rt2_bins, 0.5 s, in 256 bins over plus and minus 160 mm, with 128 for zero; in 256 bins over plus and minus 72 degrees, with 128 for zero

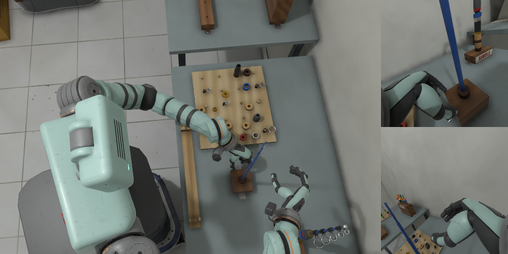R 516 -175 410, 4 87 -50, 100 -5 -1, 38, tips 13 14 104, 18 65 105, 3 65 106. L 499 -60 62, -16 -43 -89, -94 35 0, 25, tips 12 -13 105, 12 -65 106, 6 -36 62. Base. Camera 225 -274 1305, 12 32 -94, 93 -37 0

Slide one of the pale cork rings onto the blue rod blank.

0 128 128 128 128 128 128 136 128 128 128 128 128 128 128 128 128 145 211 162 118 132 134 176 128 128 128 128 128 128 128 128 128 128 128 128
